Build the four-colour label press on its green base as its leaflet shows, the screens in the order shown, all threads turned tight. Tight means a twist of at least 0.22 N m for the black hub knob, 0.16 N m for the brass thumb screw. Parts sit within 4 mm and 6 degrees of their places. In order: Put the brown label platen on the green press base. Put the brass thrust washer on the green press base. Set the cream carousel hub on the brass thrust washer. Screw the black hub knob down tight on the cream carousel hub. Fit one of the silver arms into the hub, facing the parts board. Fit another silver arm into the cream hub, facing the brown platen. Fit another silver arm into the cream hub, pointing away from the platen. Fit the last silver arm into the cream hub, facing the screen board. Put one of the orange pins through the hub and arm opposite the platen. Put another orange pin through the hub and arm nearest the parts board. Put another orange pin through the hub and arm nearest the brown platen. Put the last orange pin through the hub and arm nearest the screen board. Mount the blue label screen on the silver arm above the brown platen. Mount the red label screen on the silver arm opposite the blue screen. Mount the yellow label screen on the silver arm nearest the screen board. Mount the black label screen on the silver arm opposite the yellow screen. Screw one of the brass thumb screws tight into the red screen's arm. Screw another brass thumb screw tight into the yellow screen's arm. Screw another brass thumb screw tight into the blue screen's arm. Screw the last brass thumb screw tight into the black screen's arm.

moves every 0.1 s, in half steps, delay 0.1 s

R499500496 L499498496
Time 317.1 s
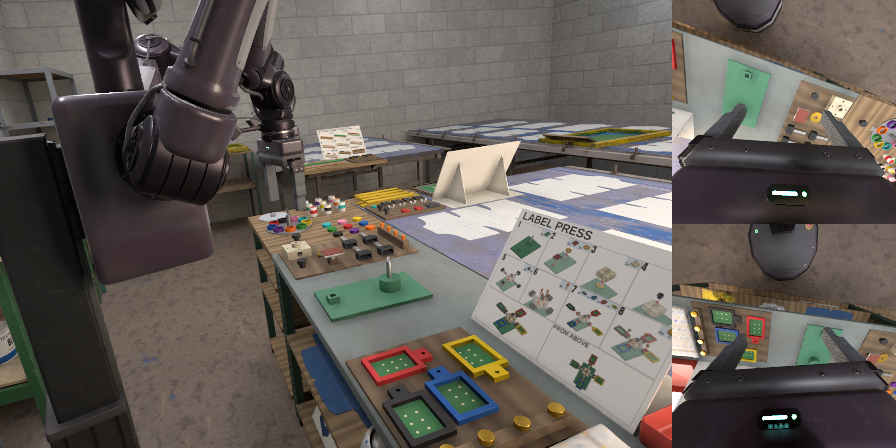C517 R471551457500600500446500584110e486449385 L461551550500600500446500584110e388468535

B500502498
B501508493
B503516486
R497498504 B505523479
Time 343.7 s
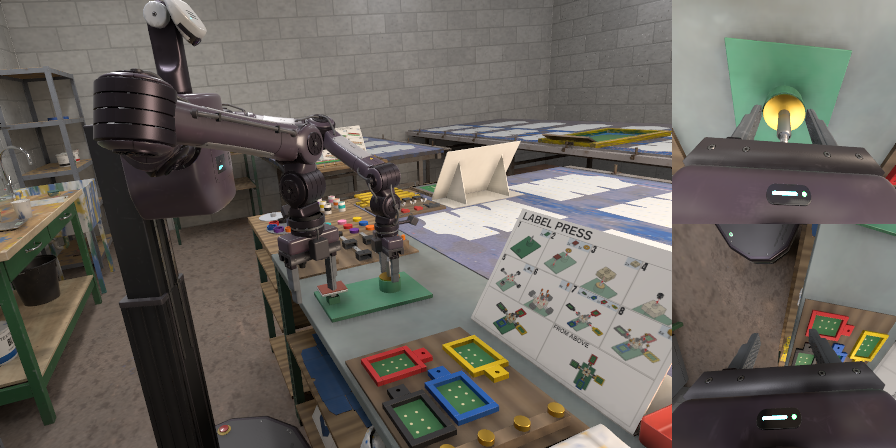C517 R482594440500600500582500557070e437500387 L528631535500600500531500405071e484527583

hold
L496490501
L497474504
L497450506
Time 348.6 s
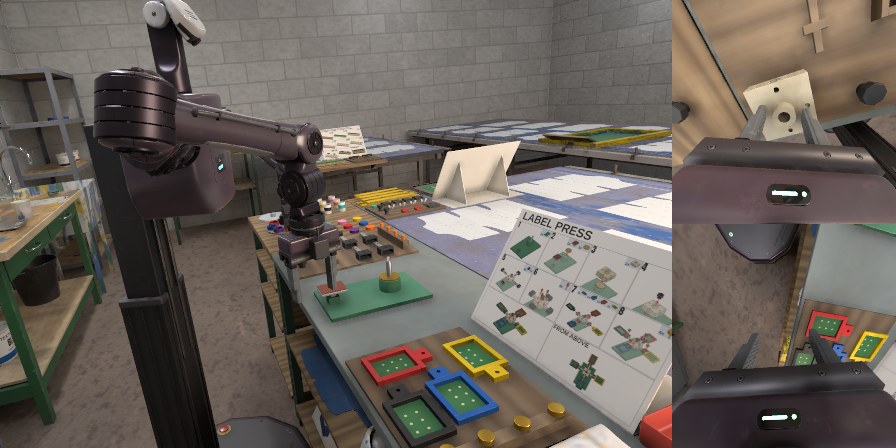C517 R482593440500600500582500557070e437500388 L451633624500600500495500400050e395516642

hold
hold
hold
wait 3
L498484498
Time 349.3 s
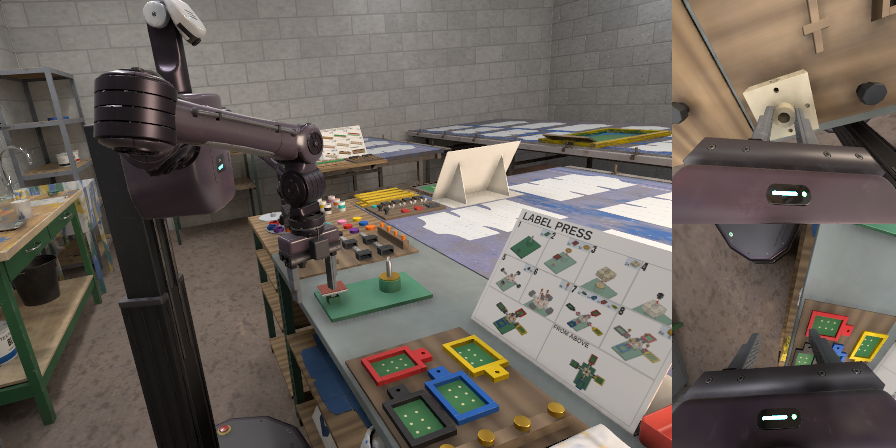C517 R482593440500600500582500557070e437500388 L451633624500600500495500400029e395516642

L501468496
L515448480
L532432460
L550434440
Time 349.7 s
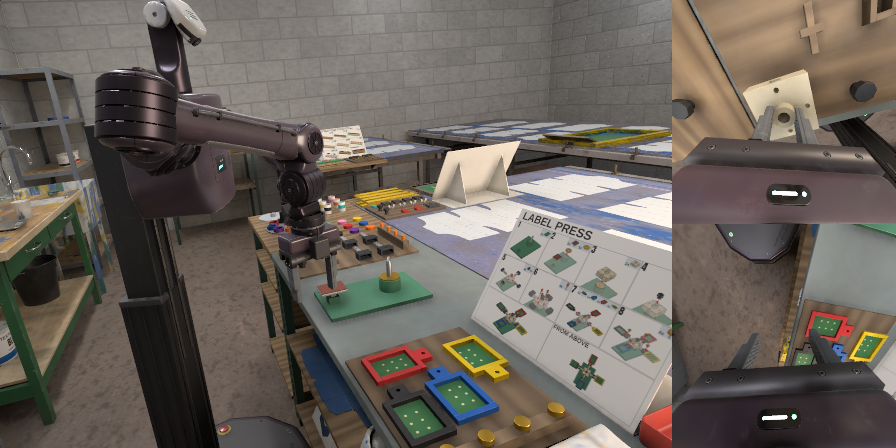C517 R482593441500600500582500557070e437500388 L452627623500600500495500400029e393516642

L563446424
L568454416500502500500
L570460417
L568464414
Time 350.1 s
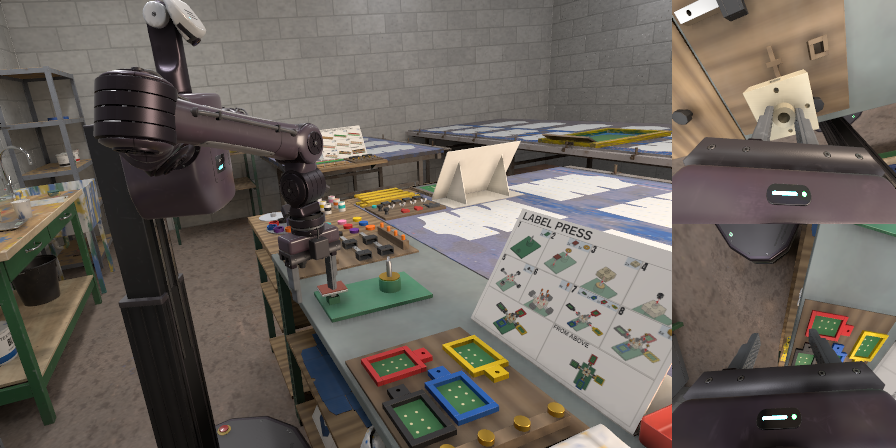C517 R482593440500600500582500557070e437500388 L465615608500600500494500400029e409517644

L568468414
L570470413e627490469
L570472413500502498500e623486458
L570474415e612486446
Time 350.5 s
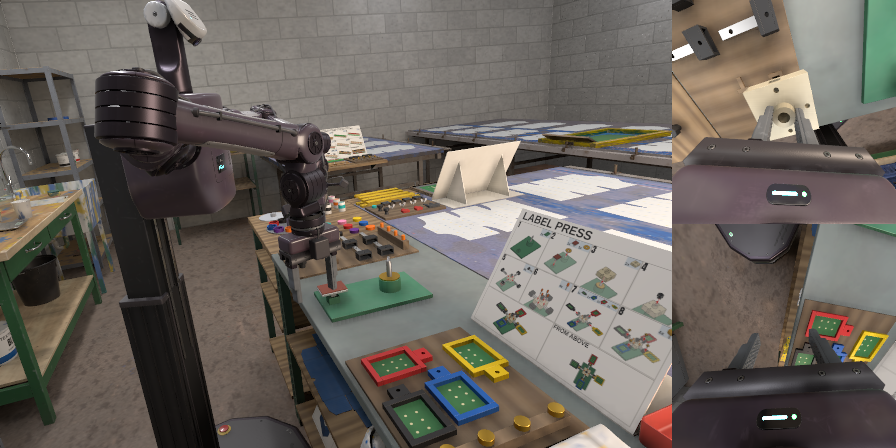C517 R482593440500600500582500557070e437500387 L483608586500600500494500400029e442515638

L570478413e605486439
L572478413498502500500e601476427
L570480415e592470419
L570482415e582464412
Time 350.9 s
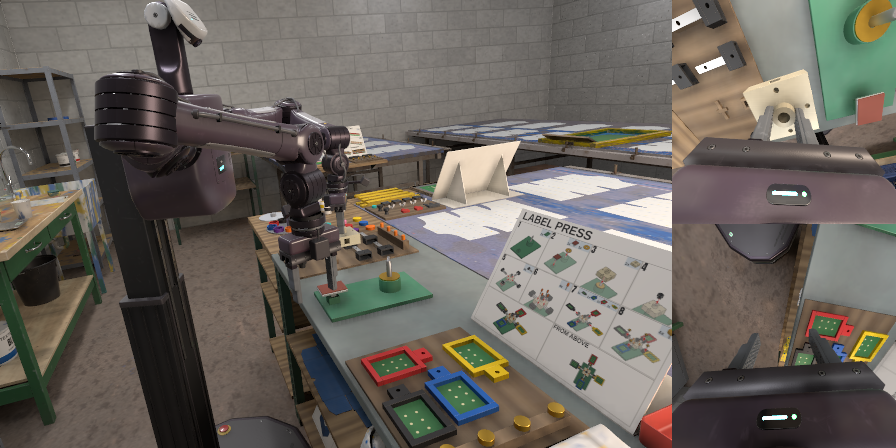C517 R482594440500600500582500557070e436500387 L498605570500600500493500400029e459512627

L570484415e573474409
L572486415e565492404
L568490414500502498500e556486401
L563494424e546486399
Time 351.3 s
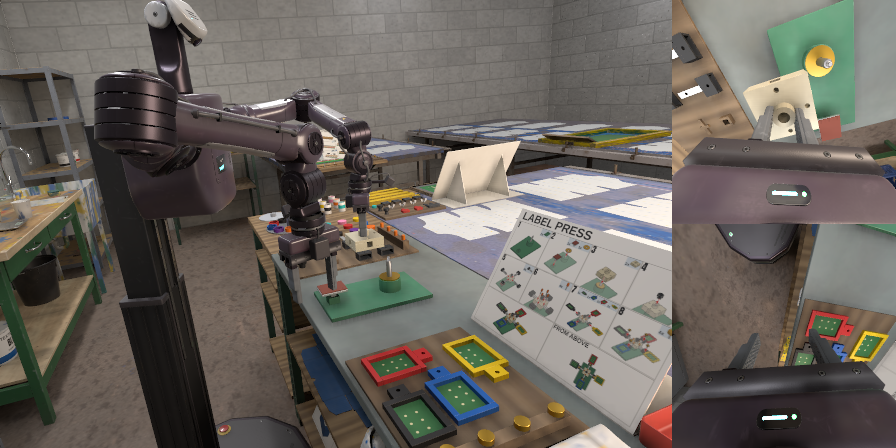C517 R482594440500600500582500557070e436500387 L516603548499600500493500400029e479506601

L557498435e534498412
L538504455
L519506476
L505502495
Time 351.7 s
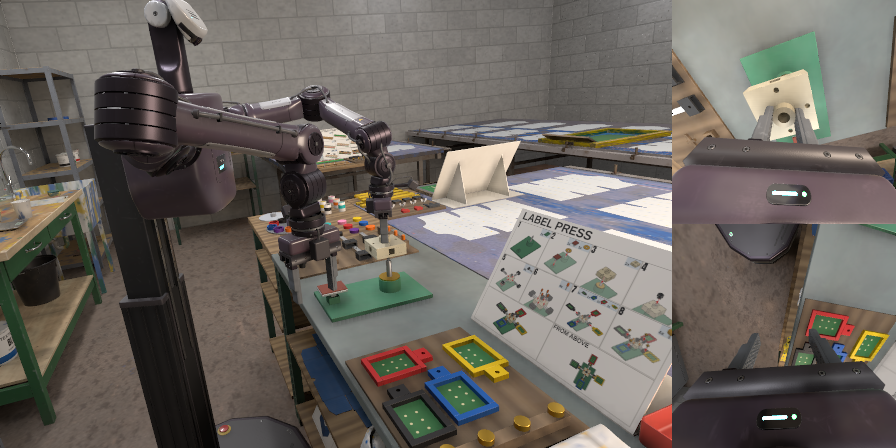C517 R482594440500600500582500557070e436500387 L527603535500600501492501400029e483506589

hold
hold
hold
hold
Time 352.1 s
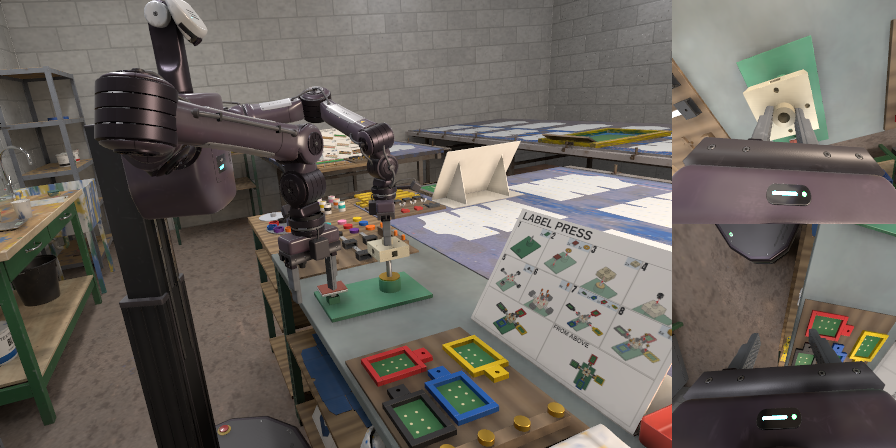C517 R482594440500600500582500557070e436500387 L528604534500600500492500400029e484507587

hold
hold
L497496506
hold
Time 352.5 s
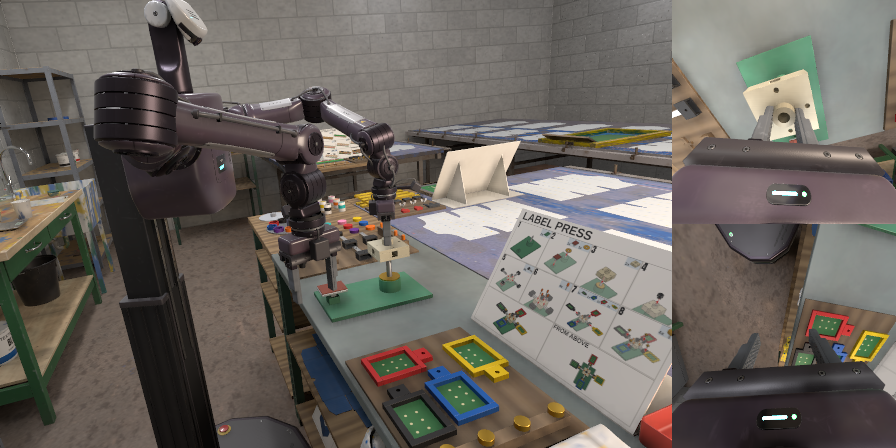C517 R482594440500600500582500557070e436500387 L528604534500600500492500400029e484507587

hold
hold
L496498499
L498502500
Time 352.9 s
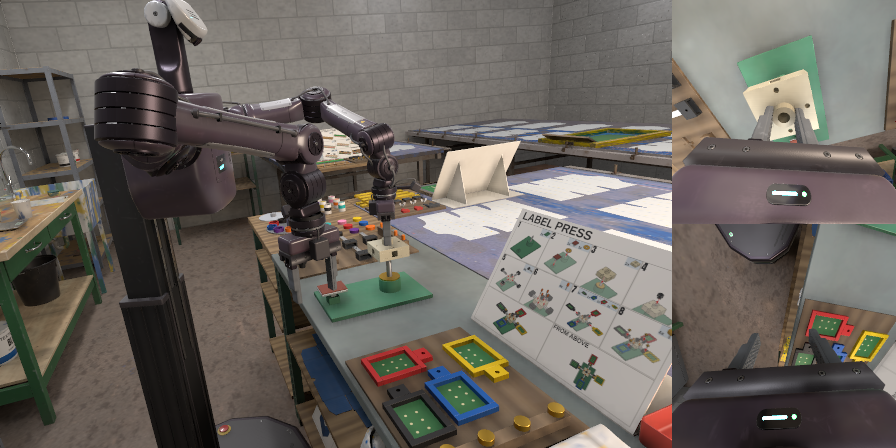C517 R482594440500600500582500557070e436500387 L528604534500600500492500400029e484507588

L498506502
L497510504
L497520504
L498528502
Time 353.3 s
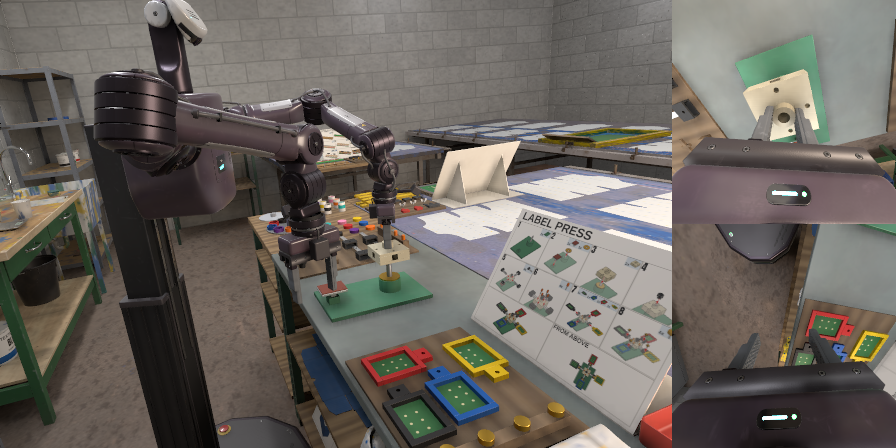C517 R482594440500600500582500557070e436500387 L528607534500600500492500400029e484508587

L498534502
L498536502
L498534502
L498530502
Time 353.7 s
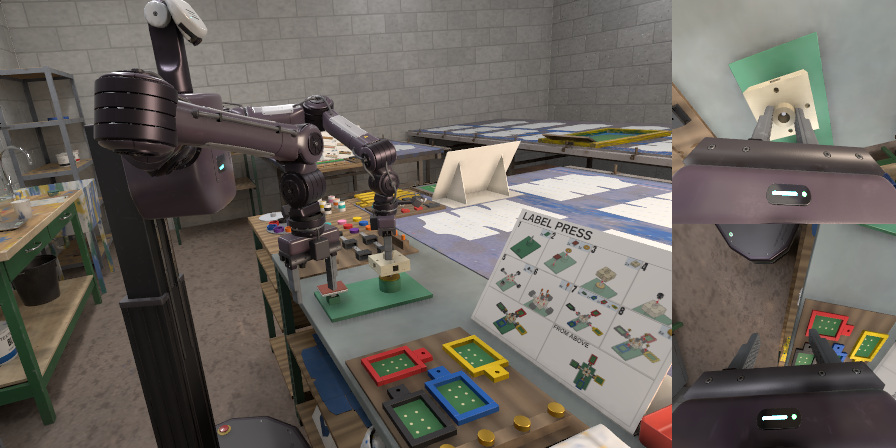C517 R482594440500600500582500557070e436500387 L528616534500600500492500400029e485513585

L498522502
L498514502
L498504502
hold
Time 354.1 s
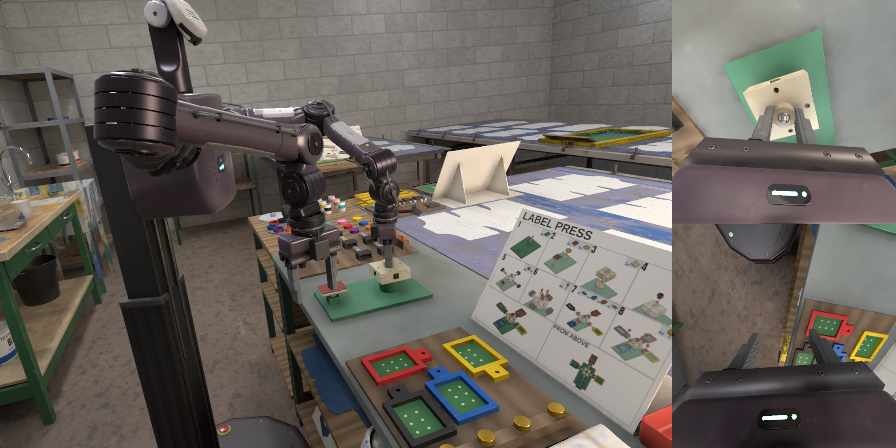C517 R482594440500600500582500557070e436500387 L528621534500600500492500400029e485516584

hold
hold
L498502502500500500515
hold
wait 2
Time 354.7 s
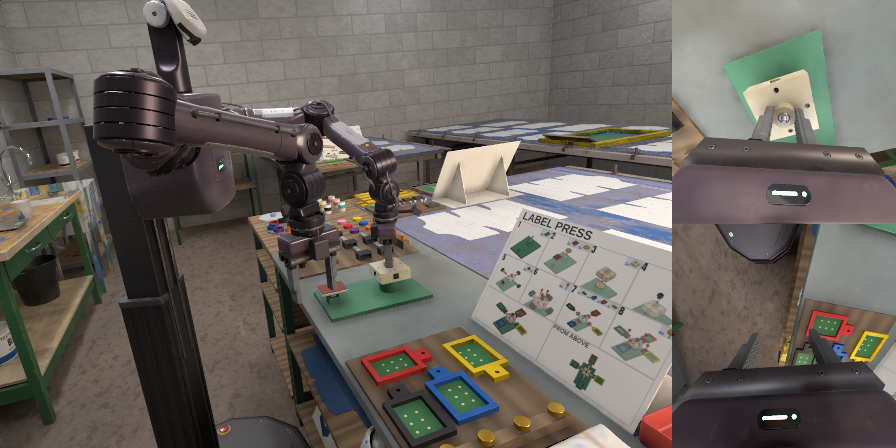C517 R482594440500600500582500557070e437500387 L528621534500600500492500400035e485516584

hold
hold
L496490501
L496476501
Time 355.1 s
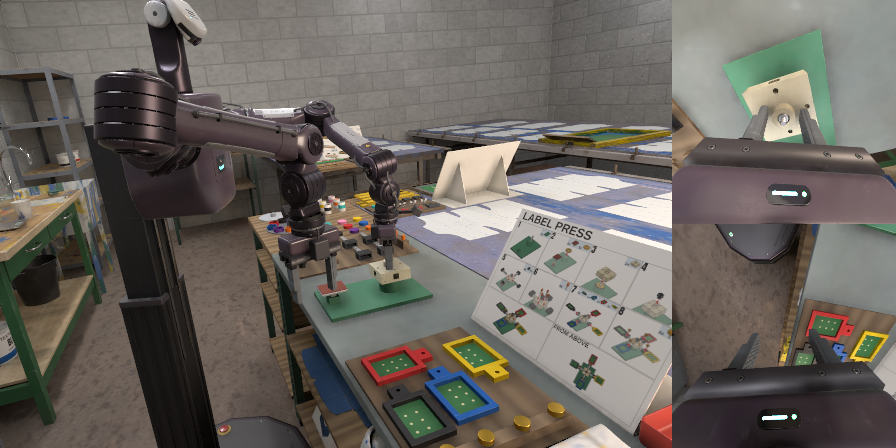C517 R482594440500600500582500557070e437500387 L528621534500600500492500400044e485517584

L496462503500498500500
L493452507500494500500
L475458521500478500500
L450478544500452500500e482492560
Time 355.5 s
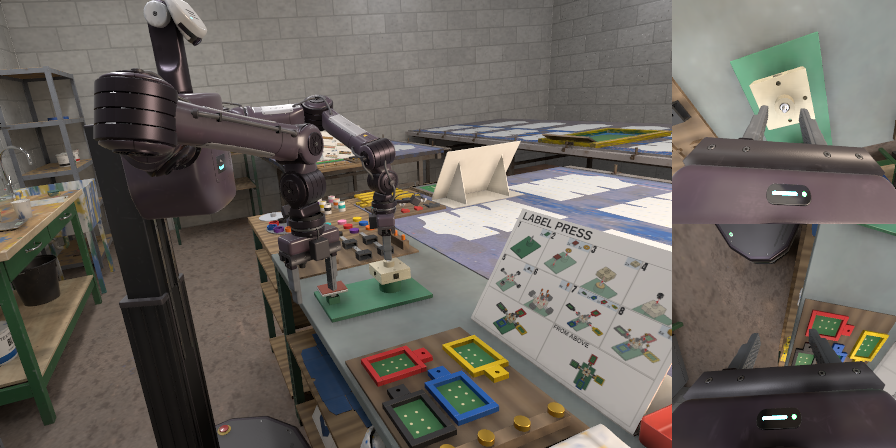C517 R482594440500600500582500557070e436500387 L527613535501600500496500400044e484513587

L427494563498430500500e468504585
Re506498503 L413502573498418500500e461512594
L407506578500412502500
L405510578500410502500
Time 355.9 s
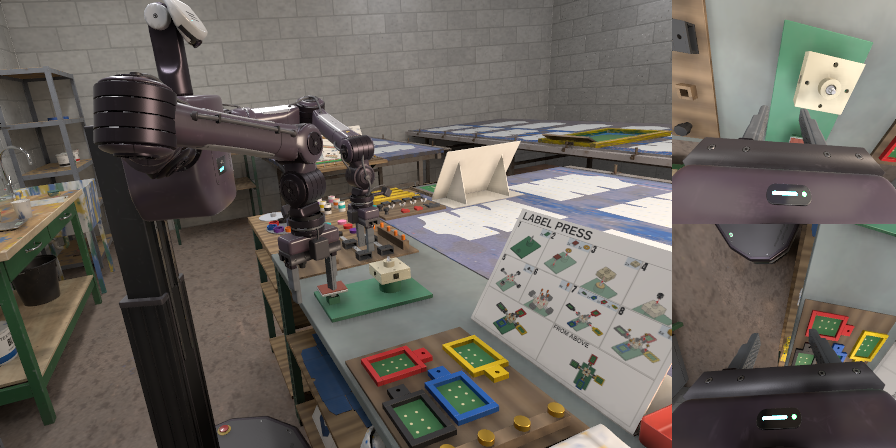C517 R482593440500600500582500557070e436501387 L510612549501600500549500413044e477513605

L405516578500410500500
L409516577500410500500
L409518575500410502500e422514570
L407522576500410502500e412508567
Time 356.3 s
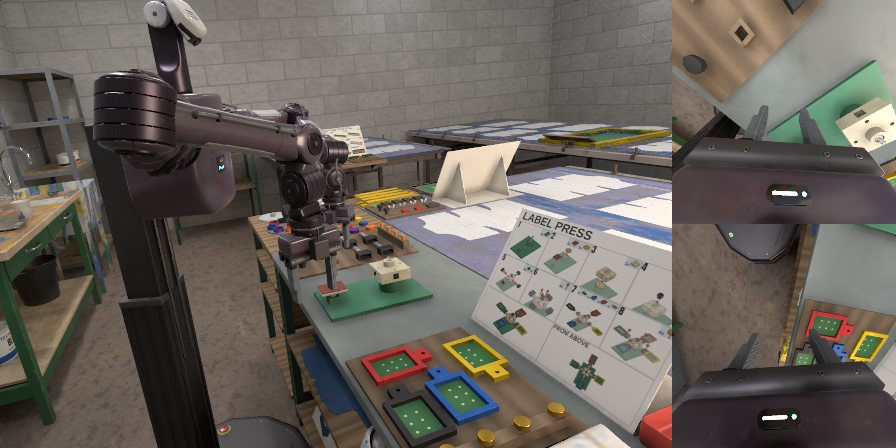C517 R482594440500600500582500557070e436500387 L490615566501600500594499465044e462517625

L409526575500412500500
L409530575500414500500
L414532571500418502500
L423536564500424502500
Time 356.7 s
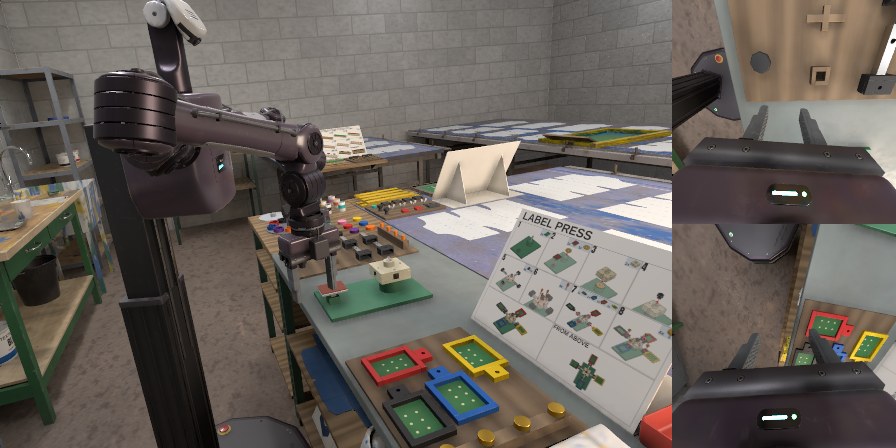C517 R482593440500600500582500557070e437500387 L468622585500600500592500538044e433520641

L439532548500440500500
L459524533500462500500
L479514517500480500500
hold
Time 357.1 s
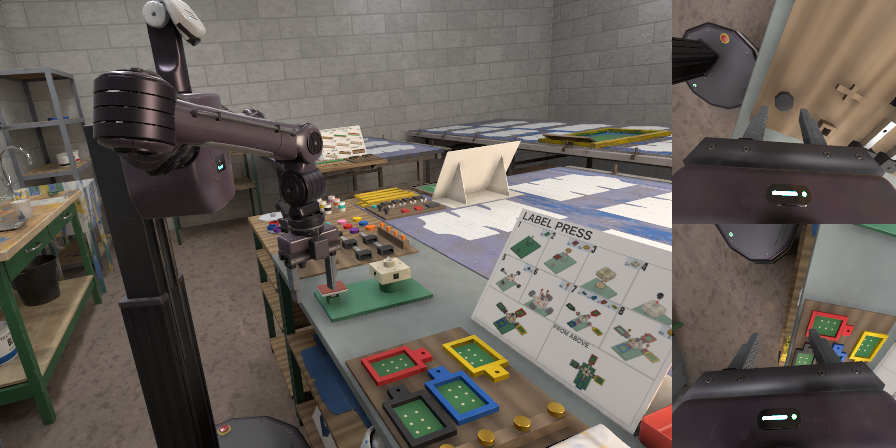C517 R482593440500600500582500557070e437500387 L458628592500600500576500566044e422519643

L498500500
hold
hold
hold
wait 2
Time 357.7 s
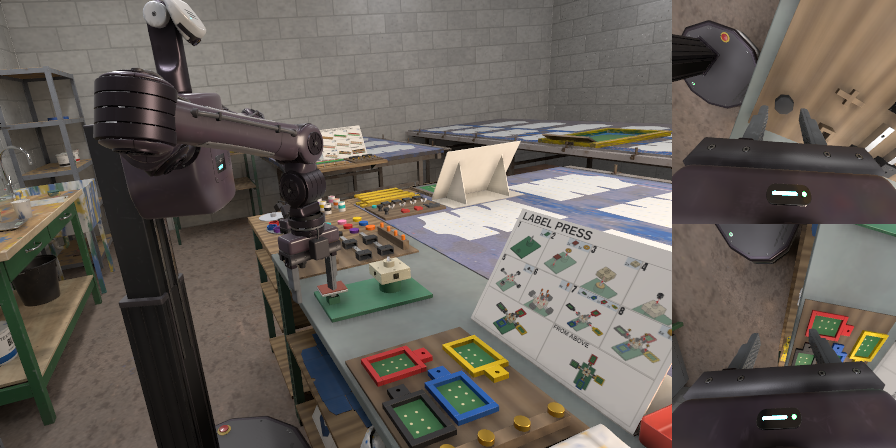C517 R482593440500600500582500557070e437500387 L458628592500600500575500566044e421519643

hold
L498514498
L500528498
L498534500
L498534500500498500500
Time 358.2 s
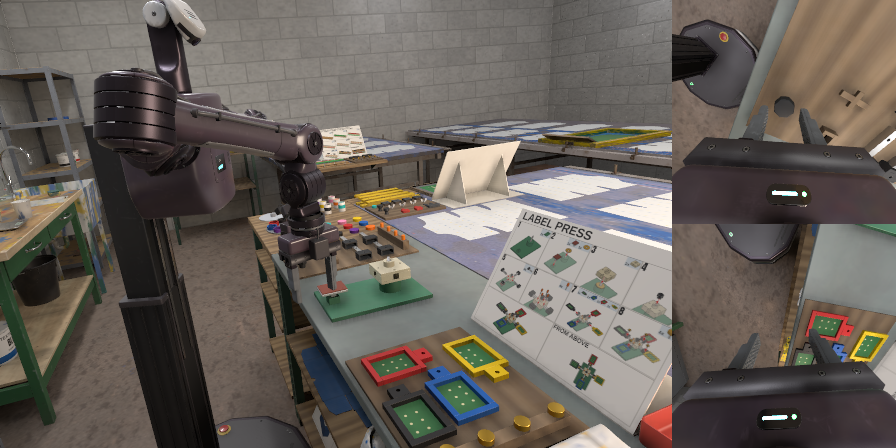C517 R482593440500600500582500557070e437500387 L458632592500600500575500566044e423520643

L498528500
L498520500
hold
L498502500
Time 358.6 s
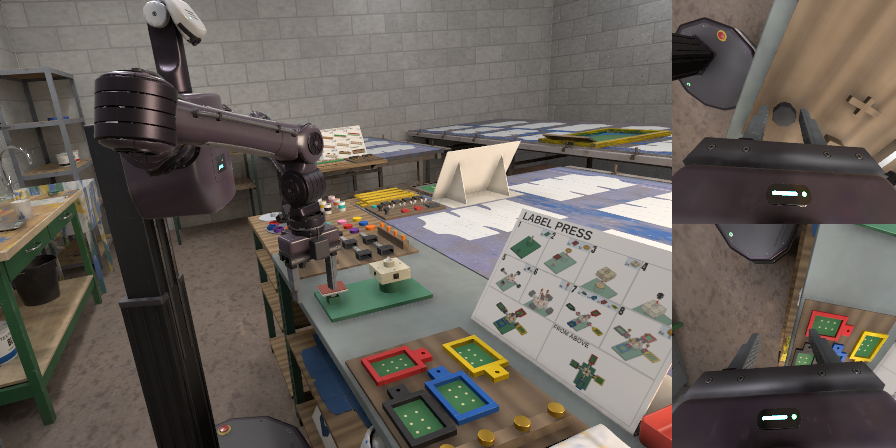C517 R482594440500600500582500557070e437500387 L458638592500600500574500567044e427522642

hold
L498498500500500500476
hold
hold
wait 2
